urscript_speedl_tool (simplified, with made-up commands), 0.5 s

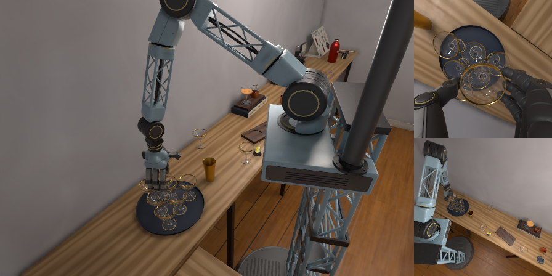R -242 818 847, 1 100 0, -16 0 -99, 87, tips 0 -57 176, 30 47 178, 0 53 178, -30 45 178. Camera 1072, -3 58 82, 100 5 0

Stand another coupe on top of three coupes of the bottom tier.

speedl(in_tool([-0.002, 0.003, 0.048, 0.00, 0.00, 0.00]), a=5)
rq_move(134)
set_thumb([0.000, -0.008, 0.000])
set_index([0.000, 0.005, 0.000])
set_middle([0.000, 0.010, 0.001])
set_ring([0.000, 0.002, 0.000])
